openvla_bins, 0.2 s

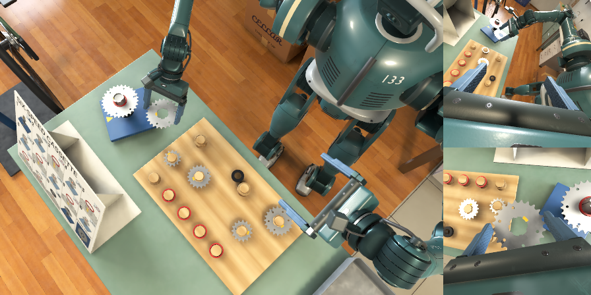R -179 -106 1012, -27 73 63, -89 -44 13, 97. L 164 68 651, -50 -49 72, 67 -74 -5, 110. Base. Camera 1084, 2 -32 -95

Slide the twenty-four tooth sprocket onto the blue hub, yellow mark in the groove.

94 113 125 129 123 116 199 128 128 128 128 128 128 255 128 128 128
